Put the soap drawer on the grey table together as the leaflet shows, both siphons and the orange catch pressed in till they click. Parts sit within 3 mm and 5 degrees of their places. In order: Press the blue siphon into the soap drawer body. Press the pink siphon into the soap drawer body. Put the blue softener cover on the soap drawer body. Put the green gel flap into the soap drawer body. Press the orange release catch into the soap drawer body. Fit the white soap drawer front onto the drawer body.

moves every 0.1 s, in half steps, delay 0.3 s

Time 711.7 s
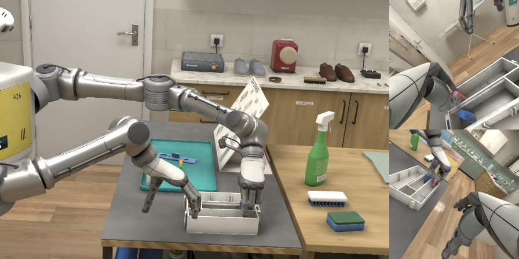C519 R493655543502600500600498496104t509490633i525612635m507613635r489613631e396623495 L544672577499600494497506600004t516464633i518437636m507451568r489453560e476610655

Lt499505501m500501504r500503506
L494496501t500502501i499497500m500502508r500503507
L495482503t499503501i499498501m500500505r500502507
L494466507m500498504
L485450529500502500500m500499504r500500503
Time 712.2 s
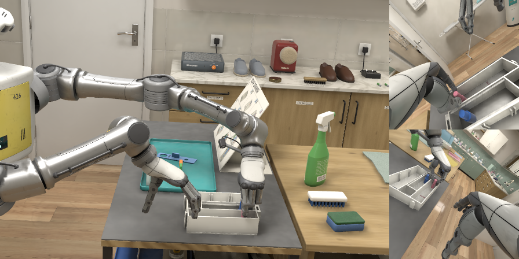C519 R492655543502600500600498496104t509490633i525612635m507613635r489613631e396623495 L544672577499600494497506600009t516467633i517432635m507452570r489455563e476610655

L472444557500506500500m500500502r500500502e506456576
L463452586500508500500t500499500m500500502
L457466603500510500500m500500502
L455482608500510500500
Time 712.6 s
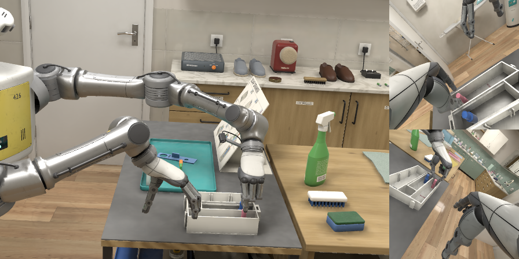C519 R493656543502600500600498496104t509490633i525612635m507613635r489613631e396623495 L543666579499600494497506600013t515469634i516430636m507451577r489457570e476607659

L455488608500508502500m500501501e486484608
L455492608500508502500m500501501e479486602
L456494607501508502500e473488594
L453496608501508502500e470494591
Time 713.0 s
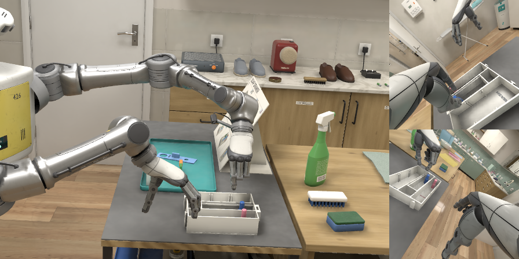C519 R492655543502600500600498496104t509490633i525612635m507613635r489613631e396623495 L536659598500600494504506600011t515469634i516430636m507452579r489457571e476598685

L456498607501508502500e465494586
L455498608500508502500
L456498607501508502500
L455498608501508502500
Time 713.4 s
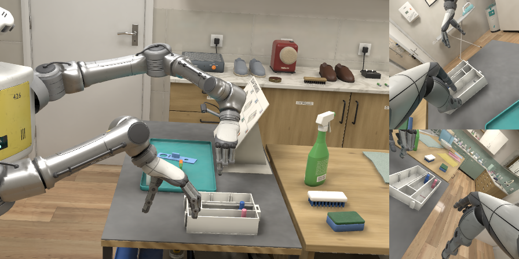C519 R493655543502600500600498496104t509490633i525612635m507613635r489613631e396623495 L527658620500600494509506599011t515468634i516430636m507453580r489457571e470594707

L454498606502508500500
L454498606502508500500e449492566
L456500607501508502500e449492560
L456500607500508502500e448492555
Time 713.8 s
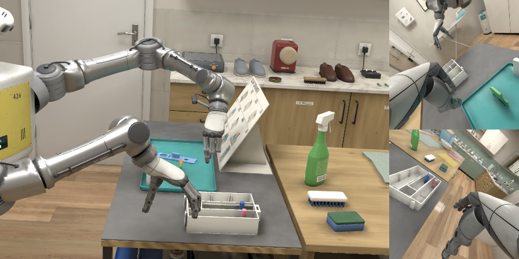C519 R493655543502600500600498496104t509490633i525612635m507613635r489613631e396623495 L518658642499600494514506599011t515468634i516430636m507453580r489457571e460593726

L456500607500508502500e447490551
L453504608501508502500
L456508607502508500500
L456516605502508500500
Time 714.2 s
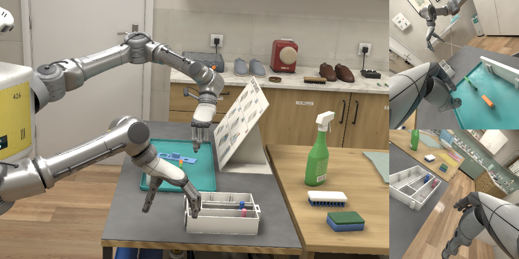C519 R493655543502600500600498496104t509490633i525612635m507613635r489613631e396623495 L509658664499600494519506598011t515468634i516430636m507453580r489457571e448591740

L457524603502508500500
L458536595501508502500
L464548582501508502500
L476554558502506500500
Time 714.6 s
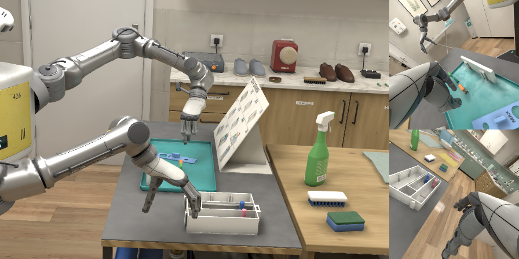C519 R493655543502600500600498496104t509490633i525612635m507613635r489613631e396623495 L500660686499600494524506597011t515468634i516430636m507453580r489457571e435589750

L486552532502504500500
L493536513
L495520503
hold
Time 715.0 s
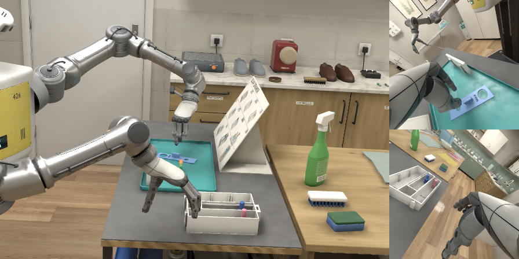C519 R493655543502600500600498496104t509490633i525612635m507613635r489613631e396623495 L493670702499600495529506596011t515468634i516430636m507453580r489457571e429589754

hold
hold
hold
hold
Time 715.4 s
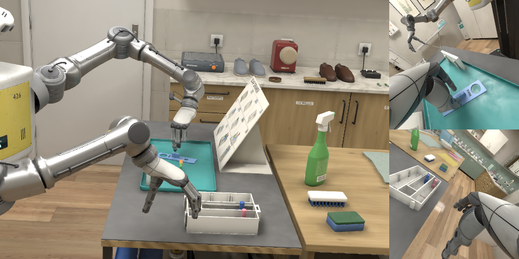C519 R493655543502600500600498496104t509490633i525612635m507613635r489613631e396623495 L493676704498600495530505595011t515468634i516430636m507453580r489457571e430590754

L499498498
L499498496
L501498496
hold
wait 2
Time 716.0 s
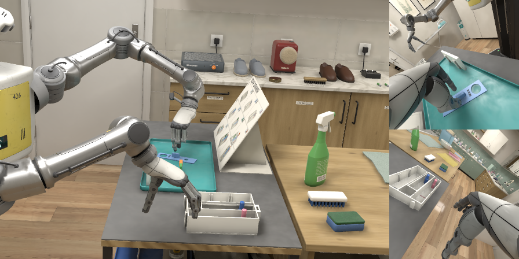C519 R493655543502600500600498496104t509490633i525612635m507613635r489613631e396623495 L493676704498600495530505595011t515468634i516430636m507453580r489457571e430590754

L496504491500502500500t500497500i500504500
L496512485499504498500t501495500i501506500
L497524485t501495500i501507500
L498530493500502500500t501495500i501507500
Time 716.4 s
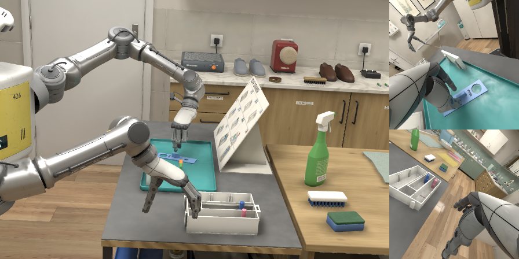C519 R493655543502600500600498496104t509490633i525612635m507613635r489613631e396623495 L493676704498600495530505595011t515468634i516430636m507453580r489457571e430590754

L499526498t501496500i501506500
L498516500t501496500i501507500
Lt500499500
Lt501495498i501507497m500500499r500500499
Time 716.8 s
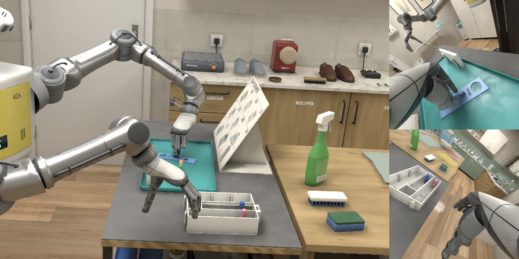C519 R493655543502600500600498496104t509490633i525612635m507613635r489613631e396623495 L493681701498600495532505595000t516462634i517438636m507453580r489457571e433592753

Lt501490496i502511495m500500497r500500497
Lt501486495i502512494m500500496
L498494500t501487496i501511496r500500497
L496482499t501490497m500500497r500500497
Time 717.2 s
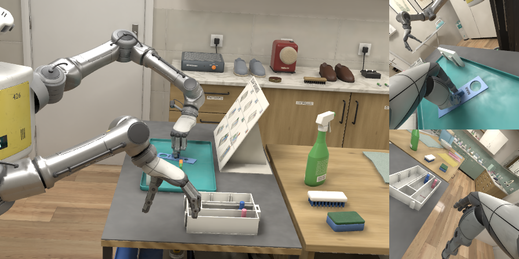C519 R493655543502600500600498496104t509490633i525612635m507613635r489613631e396623495 L493683701498600495532505595000t516462634i518442636m507453580r489457571e434593752

L497464495t501491497i502510496m500500497r500500497
L502438482500496500500t501491497i502510496m500500497r500500497
L510420465500494500500t501492498i502509497m500500497r500499497
L519422437500492500500t501492497m500500497r500499497
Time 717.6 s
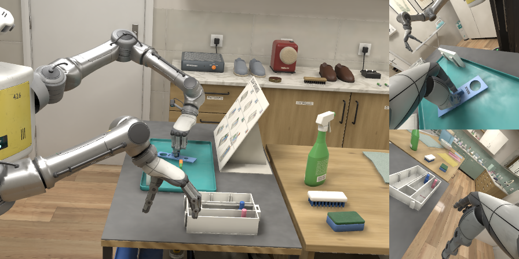C519 R493655543502600500600498496104t509490633i525612635m507613635r489613631e396623495 L493681701498600495532505595000t517461634i518441636m507453575r489457567e433593753

L527440414500492500500t501492498m500500497r500499497e533492475
L533460399500490500500t501491498i501508497m500500497e550500465
L536472394500490500500t501492498m500499497r500499498
L537484392500492500500t501491497
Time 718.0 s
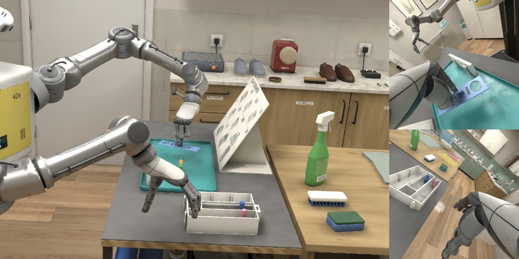C519 R492655543502600500600498496104t509490633i525612635m507613635r489613631e396623495 L496666692499600495528505596000t517461634i518442636m507453572r489456563e432590753

L535490389499492498500t501492497r500498499
L535494389499490498500
L535496391499490498500
L537498390499492498500e563508429
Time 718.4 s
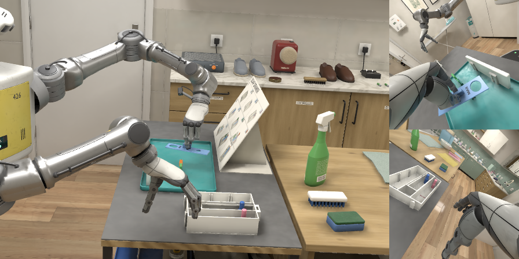C519 R493655543502600500600498496104t509490633i525612635m507613635r489613631e396623495 L504661670498600496522505598000t517461634i518441636m507452568r489455561e443590745

L537500390499492498500
L535498389499490498500
L535498389499490498500
L535498389499490498500e550508411
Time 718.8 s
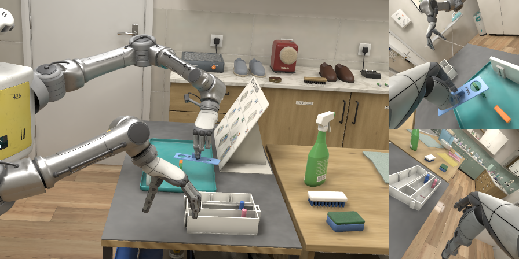C519 R493655543502600500600498496104t509490633i525612635m507613635r489613631e396623495 L512661648499600495516505599000t517461634i518441635m507452568r489453560e455593733

L535500391500492498500e548508405
L537498390500492498500e543510399
L537502390499490498500e540514394
L537502392499490498500
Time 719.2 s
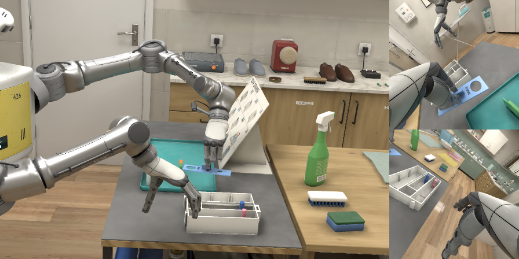C519 R493655543502600500600498496104t509490633i525612635m507613635r489613631e396623495 L520661625499600495509505599000t517461634i518441635m507452568r489453560e466594717

L534504395499490498500
L528506408499490498500
L524508426499492496500
L516510452499494496500
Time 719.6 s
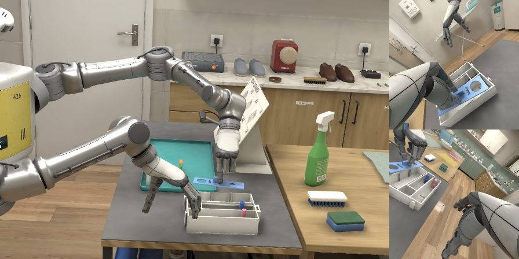C519 R493655543502600500600498496104t509490633i525612635m507613635r489613631e396623495 L529661603499600495503505600000t517461634i518441635m507452568r489453560e473595696

L508512477499494498500
L501510494
L498504500
hold
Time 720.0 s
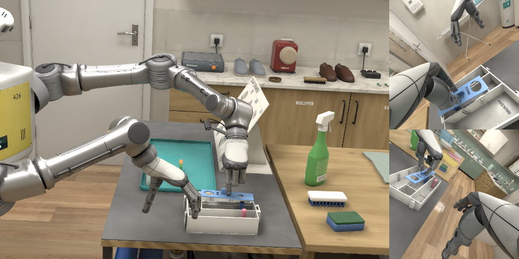C519 R493655543502600500600498496104t509490633i525612635m507613635r489613631e396623495 L533663589500600495498505600000t517461634i518441635m507452568r489453560e476599681

hold
hold
hold
hold
L497498503
